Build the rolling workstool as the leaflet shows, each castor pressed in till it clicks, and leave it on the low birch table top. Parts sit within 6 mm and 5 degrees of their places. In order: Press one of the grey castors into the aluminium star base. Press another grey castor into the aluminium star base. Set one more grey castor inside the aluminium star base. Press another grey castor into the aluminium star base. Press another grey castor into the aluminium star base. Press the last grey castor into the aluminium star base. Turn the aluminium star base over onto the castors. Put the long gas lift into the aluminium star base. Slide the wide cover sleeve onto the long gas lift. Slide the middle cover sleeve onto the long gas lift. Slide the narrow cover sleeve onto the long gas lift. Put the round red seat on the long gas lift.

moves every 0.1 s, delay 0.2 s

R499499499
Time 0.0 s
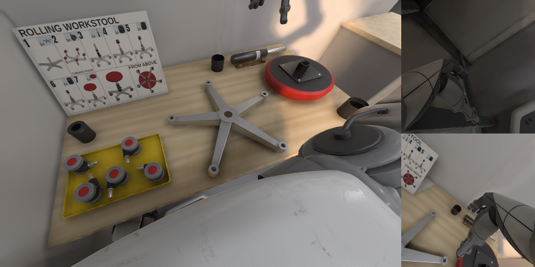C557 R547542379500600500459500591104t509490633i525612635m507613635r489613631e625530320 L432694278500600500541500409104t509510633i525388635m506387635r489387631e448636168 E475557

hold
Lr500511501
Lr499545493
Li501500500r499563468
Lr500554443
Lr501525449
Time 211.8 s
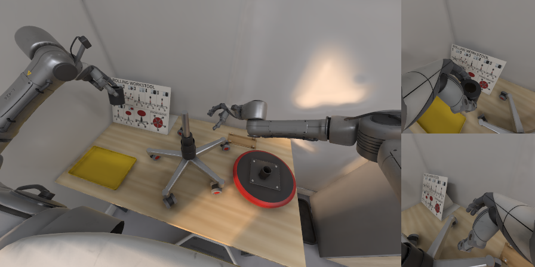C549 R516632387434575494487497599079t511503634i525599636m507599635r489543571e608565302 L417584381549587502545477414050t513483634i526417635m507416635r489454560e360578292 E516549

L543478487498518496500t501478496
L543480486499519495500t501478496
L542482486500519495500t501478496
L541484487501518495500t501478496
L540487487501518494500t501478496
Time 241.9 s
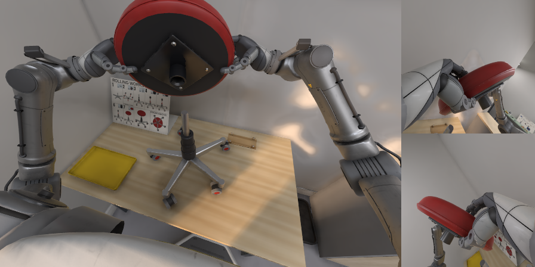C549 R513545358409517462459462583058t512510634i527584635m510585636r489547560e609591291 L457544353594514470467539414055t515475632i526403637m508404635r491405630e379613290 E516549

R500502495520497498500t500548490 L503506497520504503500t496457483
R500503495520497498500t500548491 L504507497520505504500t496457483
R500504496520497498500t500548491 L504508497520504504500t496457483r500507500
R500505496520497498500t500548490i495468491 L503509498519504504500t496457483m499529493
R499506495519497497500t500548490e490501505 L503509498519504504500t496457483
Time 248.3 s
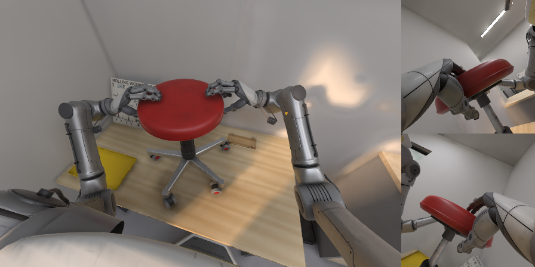C549 R513583357410543499457410499089t510499634i525603635m507604635r489543572e587618283 L458586355592540501460592499091t510502634i524393636m506395635r489396631e412637286 E516549

hold
Rr500501500 Li500502500
Lm500503500
R508500499t499497500i500503500m500503500 L492499498t499505500i500496500m500497500r500495500
R522499499t499495500i500505500m500505500 L478499497i501495500m500496500
R533499499r500499500 L468499496m500495499
R537499499e519492498 L465499496m500498500
R538499500 L464499496i500501500e485493501
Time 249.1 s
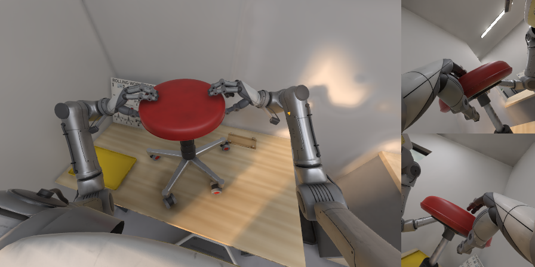C549 R517583357410543499457410499095t510496634i525606635m507606635r489544572e589617283 L454586355592540501460592499097t509506634i525392636m506393635r489392631e409636286 E516549

R538499500 L465499496
R537499500 L465499497
R535499499 L466499496
R526499499 L475499496
R512499499 L489499498
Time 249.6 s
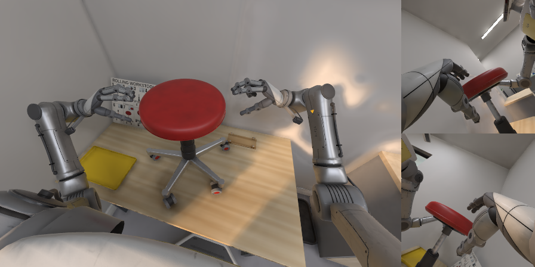C549 R538583357410543499457410499099t509494634i525608635m507609635r489543572e598614281 L434586354592539501461592499099t509507634i525392636m506391635r489391631e400632285 E516549

hold
hold
hold
R501499498
hold
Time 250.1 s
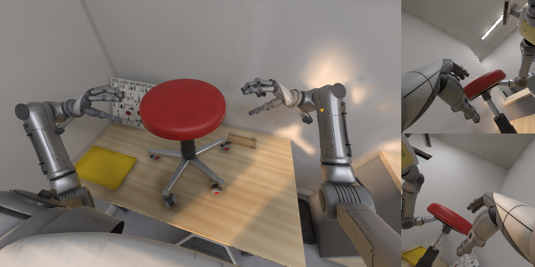C549 R544583357410543499457410499099t509494634i525608635m507609635r489543572e601612280 L427586353592540501460592499099t509507634i525392636m506391635r489391631e397630285 E516549

L501499499
hold
hold
hold
hold
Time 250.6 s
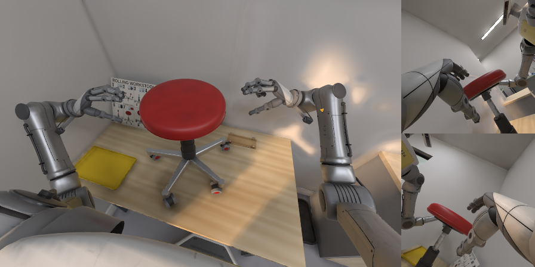C549 R544583357410543499457410499099t509494634i525608635m507609635r489543572e601612280 L427586353592540501460592499099t509507634i525392636m506391635r489391631e397630285 E516549

hold
hold
hold
hold
hold
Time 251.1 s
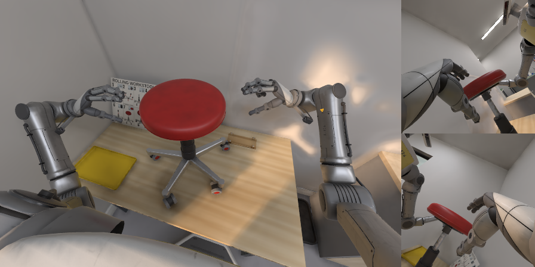C549 R544583357410543499457410499099t509494634i525608635m507609635r489543572e601612280 L427586353592540501460592499099t509507634i525392636m506391635r489391631e397630285 E516549

done
